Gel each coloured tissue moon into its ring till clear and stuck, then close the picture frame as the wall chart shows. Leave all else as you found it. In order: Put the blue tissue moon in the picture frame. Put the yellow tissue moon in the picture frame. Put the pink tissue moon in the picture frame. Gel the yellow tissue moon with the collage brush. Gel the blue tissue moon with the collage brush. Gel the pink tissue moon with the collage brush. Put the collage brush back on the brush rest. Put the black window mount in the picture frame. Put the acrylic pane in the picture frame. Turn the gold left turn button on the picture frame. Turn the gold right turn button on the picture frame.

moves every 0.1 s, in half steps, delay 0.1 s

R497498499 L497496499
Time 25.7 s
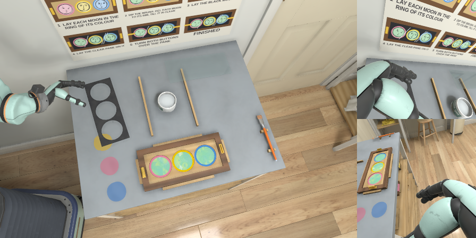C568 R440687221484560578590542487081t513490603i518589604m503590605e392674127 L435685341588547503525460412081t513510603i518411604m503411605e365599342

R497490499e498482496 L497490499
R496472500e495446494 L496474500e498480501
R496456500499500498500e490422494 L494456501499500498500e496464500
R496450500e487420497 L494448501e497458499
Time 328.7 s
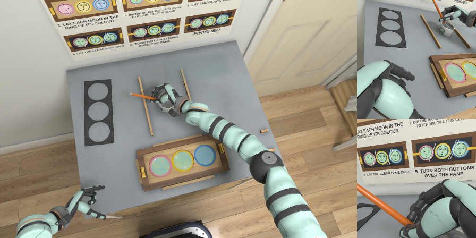C568 R487721359417555507496482598002t511519606i517533595m505534592e569675282 L451713264584554495519461410061t513511603i513411604m505463563e392669177

hold
hold
hold
hold
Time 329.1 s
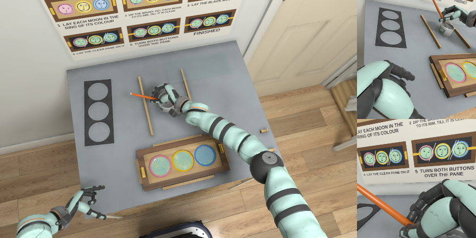C568 R487721359417555507496482598002t511519606i517533595m505534592e569675282 L451713264584554495519461410061t513511603i513411604m505463563e392669177

hold
hold
hold
hold
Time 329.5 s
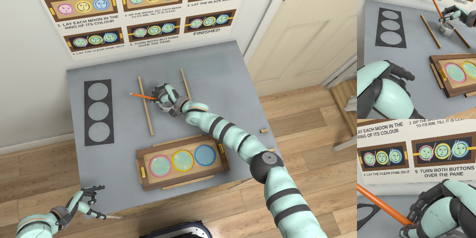C568 R487721359417555507496482598002t511519606i517533595m505534592e569675282 L451713264584554495519461410061t513511603i513411604m505463563e392669177

hold
hold
hold
hold
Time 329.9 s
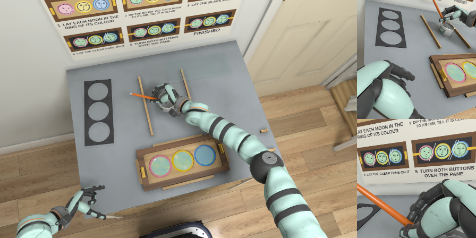C568 R487721359417555507496482598002t511519606i517533595m505534592e569675282 L451713264584554495519461410061t513511603i513411604m505463563e392669177

hold
hold
hold
hold
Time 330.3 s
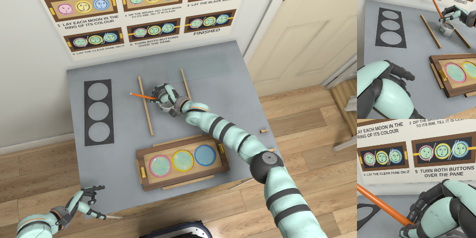C568 R487721359417555507496482598002t511519606i517533595m505534592e569675282 L451713264584554495519461410061t513511603i513411604m505463563e392669177

hold
hold
R502478495
R502458495
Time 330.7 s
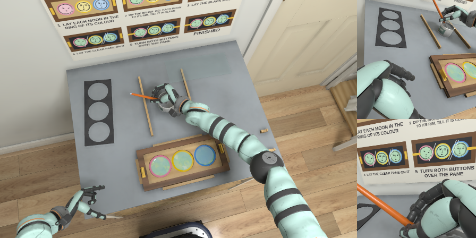C568 R487721359417555507496482598002t511519606i517533595m505534592e569675282 L451713264584554495519461410061t513511603i513411604m505463563e392669177

R505446493498498501500
R506440490498496501500
R510456479491488500500
R517480471481482498500e534452523
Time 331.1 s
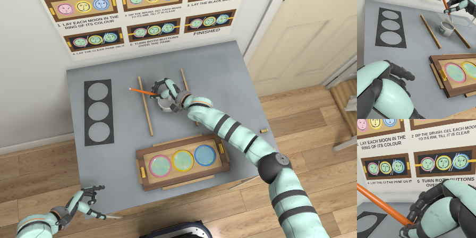C568 R487710358417556503493484598002t511519606i517533595m505534592e575677282 L451713264584554495519461410061t513511603i513411604m505463563e392669177

R524494468477480498500
R522492462475476499500
R522494460475474499500
R524498459476474501500
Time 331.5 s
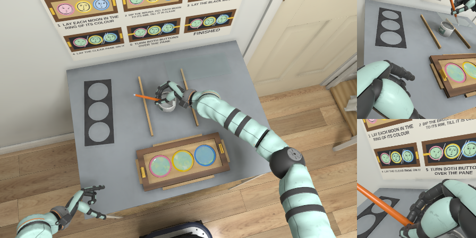C568 R492709349420555477475504597002t511519606i517533595m505533592e583672284 L451713264584554495519461410061t513511603i513411604m505463563e391669177

R531502449478478500500
R540506437482482500500
R552512429489488501500
R557516425496494500500
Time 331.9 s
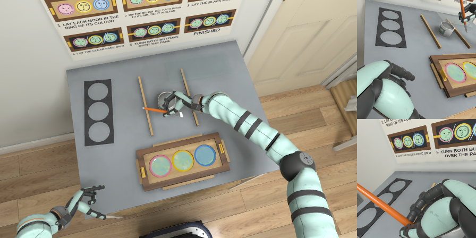C568 R499710338423551461464515592002t511519606i517533595m505533592e590674282 L451714264584554495519461410061t513511603i513411604m505463563e392669177

R559518421e585496473
R557518422
R557520422
R557520422
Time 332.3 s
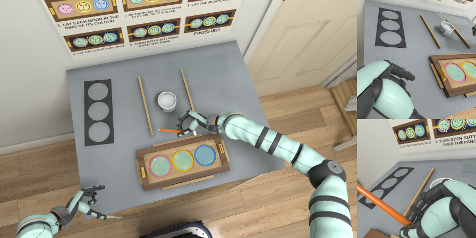C568 R511715321424551460463516591002t511519606i517533595m505533592e610673276 L451713264584554495519461410061t513511603i513411604m505463563e392669177

R553518427
R546520435
R531524454
R514524475
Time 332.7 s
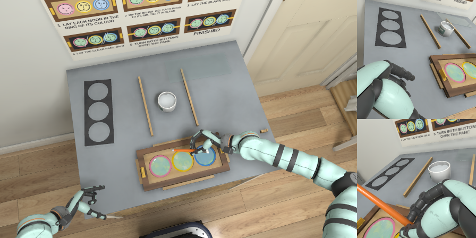C568 R522720306424551460462516591002t511519606i517533595m505533592e625673266 L451713264584554495519461410061t513511603i513411604m505463563e392669177

R506516490
R503506496
hold
hold
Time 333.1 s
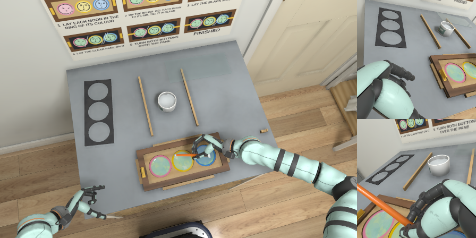C568 R523723305424551459462516591002t511519606i517533595m505534592e625675265 L451713264584554495519461410061t513511603i513411604m505463563e392669177

hold
hold
R500498500
R498498501
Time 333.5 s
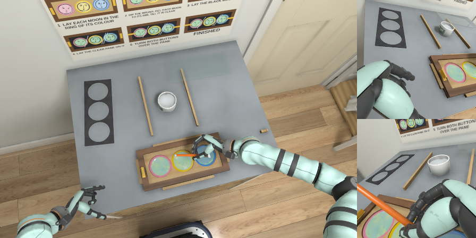C568 R523723305424551459462516591002t511519606i517533595m505534592e625675265 L451713264584554495519461410061t513511603i513411604m505463563e392669177

hold
hold
hold
hold
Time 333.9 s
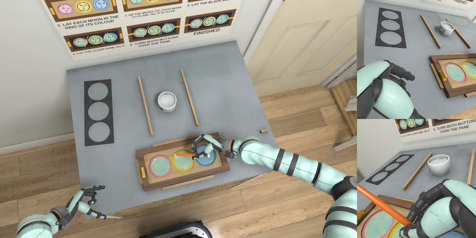C568 R523723305424551459462517591002t511519606i517533595m505534592e625675265 L451713264584554495519461410061t513511603i513411604m505463563e392669177

hold
hold
hold
hold
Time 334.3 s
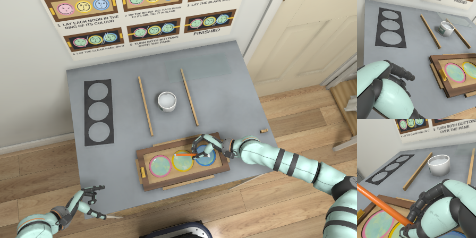C568 R523723305424551459462517591002t511519606i517533595m505534592e625675265 L451713264584554495519461410061t513511603i513411604m505463563e392669177

hold
hold
hold
hold
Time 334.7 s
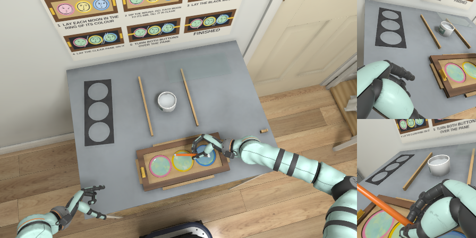C568 R523723305424551459462516591002t511519606i517533595m505534592e625675265 L451713264584554495519461410061t513511603i513411604m505463563e392669177

hold
hold
hold
hold
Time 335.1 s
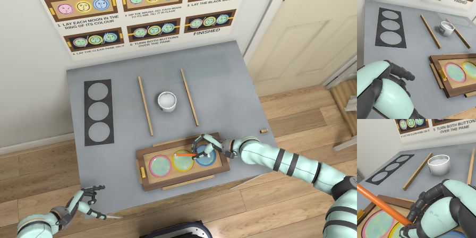C568 R523723305424551459462517591002t511519606i517533595m505534592e625675265 L451713264584554495519461410061t513511603i513411604m505463563e392669177

hold
hold
hold
hold
